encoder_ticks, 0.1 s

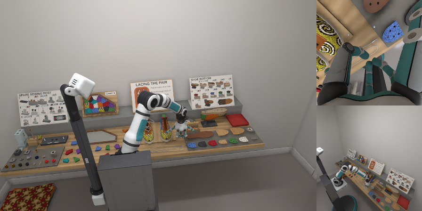R joints 48 27 105 2 45 136, 426 -389 113, 5 -2 -100, -99 9 -5, 13, tips 0 -14 133, 113 -37 129, 9 12 133, -9 12 133, -112 -36 130. Torso joints 693. Base. Camera -838 -131 1203, 85 -6 -53, -10 -99 -5
2589,2356,3243,2074,2563,3598,13,0,-14,133,113,-37,129,9,12,133,-9,12,133,-112,-36,130,693,0,0,2048

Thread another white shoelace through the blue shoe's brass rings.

2588,2391,3248,2067,2523,3602,13,0,-15,133,113,-37,129,9,12,133,-8,12,133,-114,-37,128,692,0,0,2048
